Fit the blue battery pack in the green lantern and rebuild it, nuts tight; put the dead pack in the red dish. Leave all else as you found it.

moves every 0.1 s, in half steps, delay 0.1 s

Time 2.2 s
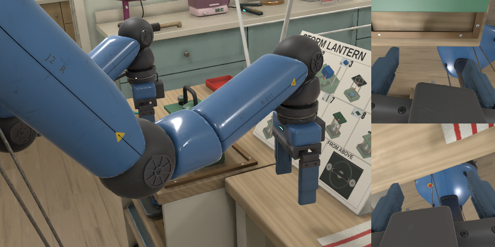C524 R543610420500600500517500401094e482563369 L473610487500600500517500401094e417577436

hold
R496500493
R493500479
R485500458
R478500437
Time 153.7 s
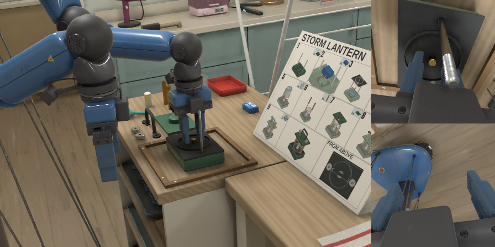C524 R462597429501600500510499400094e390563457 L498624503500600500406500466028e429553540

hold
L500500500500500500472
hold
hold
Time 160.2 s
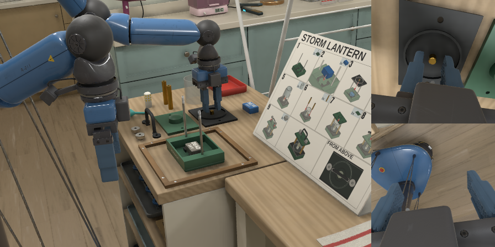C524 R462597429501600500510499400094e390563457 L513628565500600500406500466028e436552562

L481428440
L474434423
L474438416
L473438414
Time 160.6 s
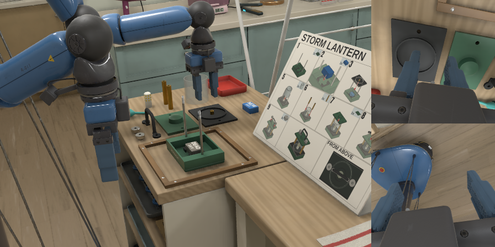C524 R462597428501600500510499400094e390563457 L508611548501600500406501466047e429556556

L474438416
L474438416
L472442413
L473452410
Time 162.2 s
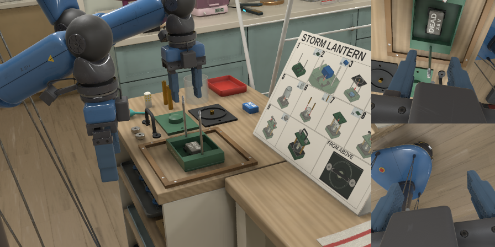C524 R462597428501600500510499400094e390563457 L497599507500600500406500466047e427555542

L509558477
L509566477
L507572486
L501576494
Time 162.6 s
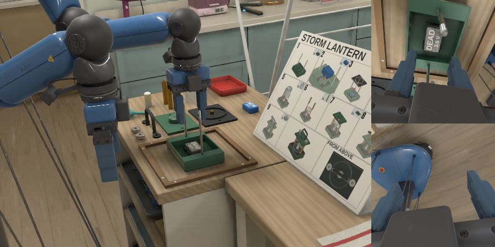C524 R462597428501600500510499400094e390563457 L499614503500600500406500466047e428554540

L497574499
L498564501
L500546500
L500528500
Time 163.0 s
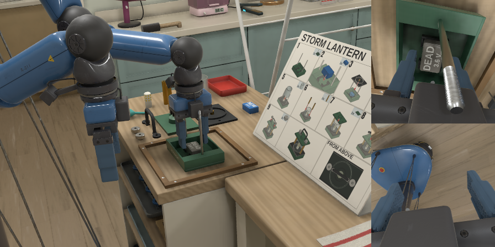C524 R462597429501600500510499400094e390563457 L498628503500600500406500466047e430553539

L500512500
hold
hold
L500500500500500500473
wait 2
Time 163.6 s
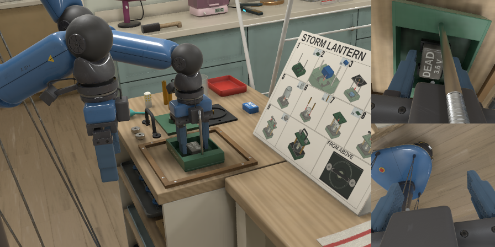C524 R462597428501600500510499400094e390563457 L498630502500600500406500466047e430553539

hold
hold
hold
hold
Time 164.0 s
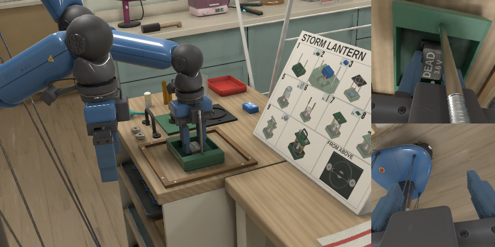C524 R462597428501600500510499400094e390563457 L499630502500600500406500466031e430553539

hold
L498488501
L498474501
L500454500
L500436500
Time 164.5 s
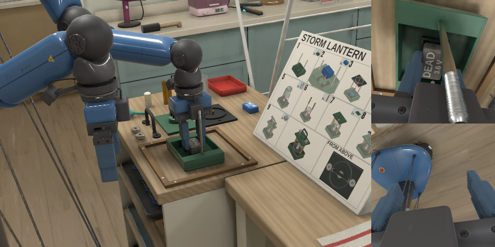C524 R462597428501600500510499400094e390563457 L499624502500600500406500466031e429553540

L500428500
L498432501
L500448500
L500468500
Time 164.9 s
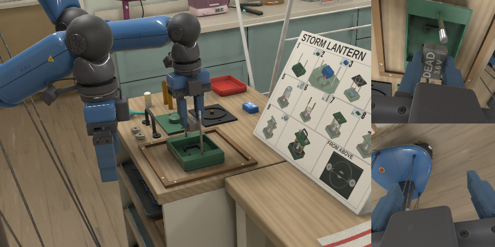C524 R462597428501600500510499400094e390563457 L498610503500600500406500466031e428554540

L500484500
hold
hold
hold
L511496509
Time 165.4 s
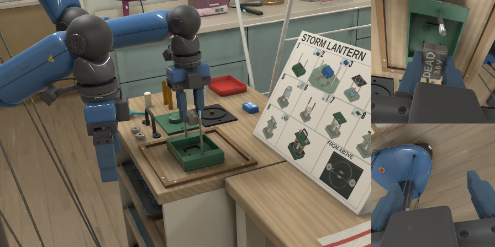C524 R462597428501600500510499400094e390563457 L498608503500600500406500466031e428554540

L524494525
L538490549
L548486571500498500500
L546484589
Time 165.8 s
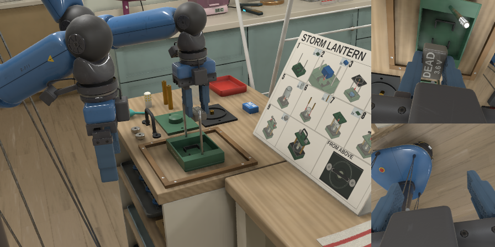C524 R462597428501600500510500400094e390563457 L505607510500600500406500466031e433552543

L539484599
L534482603
L529482603
L527482603
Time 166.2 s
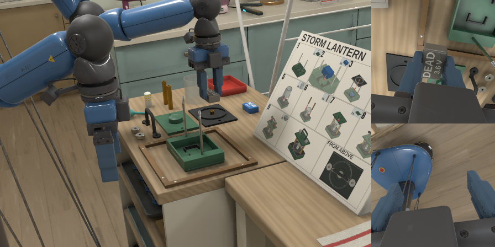C524 R462597429501600500510499400094e390563457 L514603532500600500406500466031e436551551

L525482604
L523484605
L520484605
L519482606
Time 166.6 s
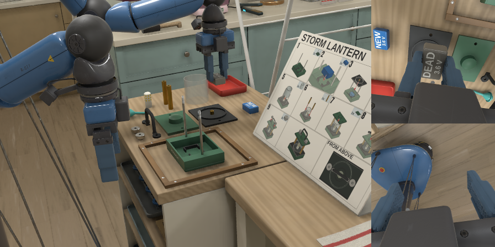C524 R462597428501600500510500400094e390563457 L519600556500600500406500466031e440550559

L519482606
L516484605
L516484605
L516482605
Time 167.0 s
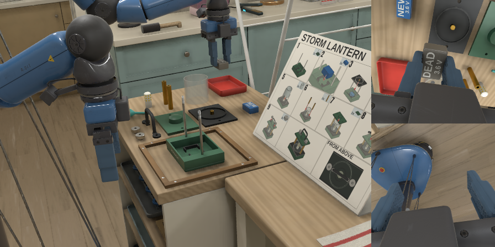C524 R462597429501600500510499400094e390563457 L523596579500600500406500466031e445546569

L514482606
L514482606
L513482605
L512484603
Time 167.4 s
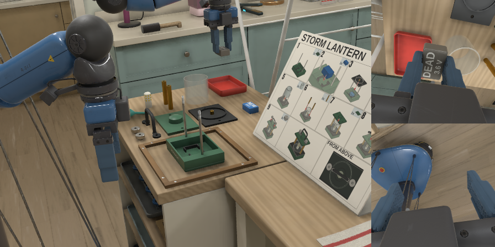C524 R462597429501600500510499400094e390563457 L526592603500600500406499466031e451538580

L511484594502498499500
L508486569
L505492543
L502496518500500500500
